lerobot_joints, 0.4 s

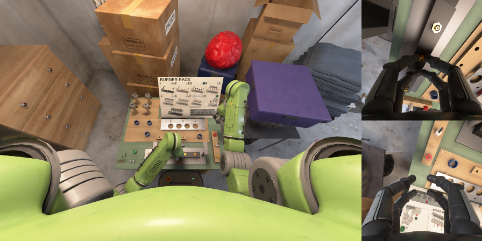R joints 7 -22 67 68 118 150 1, 455 -247 154, 0 0 -100, -35 94 0, 22, tips 19 -19 146, 18 19 147, -18 19 147, -18 -19 146. L joints -42 -23 11 120 135 130 17, 269 15 53, 4 -9 -100, 93 37 0, 9, tips 19 12 146, 18 -12 146, -18 -6 145, -18 5 145. Torso joints 787. Base. Head 0 62. Camera 96 -1 809, 47 0 -88, 0 -100 0
{"right_j1.pos": 7.5, "right_j2.pos": -21.6, "right_j3.pos": 66.9, "right_j4.pos": 68.0, "right_j5.pos": 118.2, "right_j6.pos": 150.0, "right_j7.pos": 0.5, "right_grip.pos": 17, "right_thumb_x.pos": 18.7, "right_thumb_y.pos": -18.8, "right_thumb_z.pos": 146.2, "right_index_x.pos": 18.4, "right_index_y.pos": 18.8, "right_index_z.pos": 146.7, "right_middle_x.pos": -18.4, "right_middle_y.pos": 19.3, "right_middle_z.pos": 146.7, "right_ring_x.pos": -18.4, "right_ring_y.pos": -19.2, "right_ring_z.pos": 146.3, "left_j1.pos": -41.7, "left_j2.pos": -22.6, "left_j3.pos": 11.3, "left_j4.pos": 120.0, "left_j5.pos": 135.4, "left_j6.pos": 130.1, "left_j7.pos": 17.1, "left_grip.pos": 7, "left_thumb_x.pos": 18.6, "left_thumb_y.pos": 12.1, "left_thumb_z.pos": 146.0, "left_index_x.pos": 18.4, "left_index_y.pos": -12.4, "left_index_z.pos": 146.2, "left_middle_x.pos": -18.4, "left_middle_y.pos": -5.7, "left_middle_z.pos": 144.7, "left_ring_x.pos": -18.4, "left_ring_y.pos": 5.4, "left_ring_z.pos": 144.7, "t1.pos": 787.1, "forward.pos": 0.0, "left.pos": 0.0, "turn_left.pos": 0.0, "pan.pos": -0.1, "tilt.pos": 62.0}

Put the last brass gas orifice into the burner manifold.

{"right_j1.pos": 7.4, "right_j2.pos": -21.6, "right_j3.pos": 67.0, "right_j4.pos": 68.0, "right_j5.pos": 118.1, "right_j6.pos": 150.0, "right_j7.pos": 0.5, "right_grip.pos": 17, "right_thumb_x.pos": 18.7, "right_thumb_y.pos": -18.0, "right_thumb_z.pos": 145.9, "right_index_x.pos": 18.4, "right_index_y.pos": 19.1, "right_index_z.pos": 146.8, "right_middle_x.pos": -18.4, "right_middle_y.pos": 19.8, "right_middle_z.pos": 146.4, "right_ring_x.pos": -18.4, "right_ring_y.pos": -19.1, "right_ring_z.pos": 146.3, "left_j1.pos": -40.4, "left_j2.pos": -25.7, "left_j3.pos": 18.0, "left_j4.pos": 115.6, "left_j5.pos": 135.5, "left_j6.pos": 135.4, "left_j7.pos": -40.4, "left_grip.pos": 0, "left_thumb_x.pos": 18.5, "left_thumb_y.pos": 1.0, "left_thumb_z.pos": 141.1, "left_index_x.pos": 18.4, "left_index_y.pos": 3.5, "left_index_z.pos": 139.3, "left_middle_x.pos": -18.4, "left_middle_y.pos": 6.5, "left_middle_z.pos": 138.6, "left_ring_x.pos": -18.4, "left_ring_y.pos": -6.7, "left_ring_z.pos": 138.6, "t1.pos": 787.1, "forward.pos": 0.0, "left.pos": -0.1, "turn_left.pos": 0.0, "pan.pos": -0.1, "tilt.pos": 62.0}
